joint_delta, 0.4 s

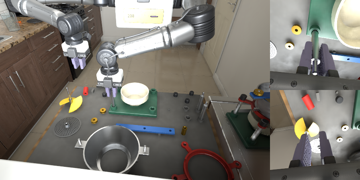R joints 95 60 -107 130 -96 79 -110, 389 -257 198, 0 0 -100, 0 100 0, 19. L joints 86 1 -107 84 87 -73 84, 476 -96 123, 0 1 -100, 0 100 1, 15. Torso joints 421. Base. Camera 1001 64 549, -79 -9 -61, -12 99 0

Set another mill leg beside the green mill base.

L486497493490488508498485 B500500500
